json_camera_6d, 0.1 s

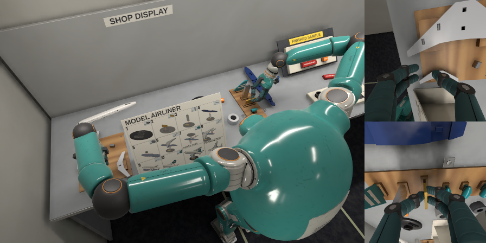R 383 -126 1176, -28 68 67, 34 73 -59, 0, tips 0 -8 144, 12 8 146, -12 9 146. L -316 190 909, 4 65 76, -17 -75 64, 25, tips 0 22 145, 12 -21 147, -12 -21 147. Base. Camera 930, -3 -60 -80
{"right": {"position": [0.383, -0.126, 1.176], "rotation": [0.895, -0.064, 0.442, 0.345, 0.729, -0.592], "gripper": 0.000, "thumb": [0.000, -0.008, 0.144], "index": [0.012, 0.008, 0.146], "middle": [-0.012, 0.009, 0.146]}, "left": {"position": [-0.316, 0.190, 0.909], "rotation": [-0.984, 0.157, -0.084, -0.173, -0.746, 0.643], "gripper": 0.025, "thumb": [0.000, 0.022, 0.145], "index": [0.012, -0.021, 0.147], "middle": [-0.012, -0.021, 0.147]}, "base": [0.000, 0.000, 0.000]}

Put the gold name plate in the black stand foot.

{"right": {"position": [0.382, -0.132, 1.167], "rotation": [0.889, -0.076, 0.451, 0.361, 0.723, -0.589], "gripper": 0.000, "thumb": [0.000, 0.011, 0.134], "index": [0.012, -0.007, 0.138], "middle": [-0.012, -0.007, 0.139]}, "left": {"position": [-0.316, 0.190, 0.908], "rotation": [-0.984, 0.157, -0.084, -0.173, -0.746, 0.643], "gripper": 0.025, "thumb": [0.000, 0.022, 0.146], "index": [0.012, -0.021, 0.147], "middle": [-0.012, -0.021, 0.147]}, "base": [0.000, 0.000, 0.000]}
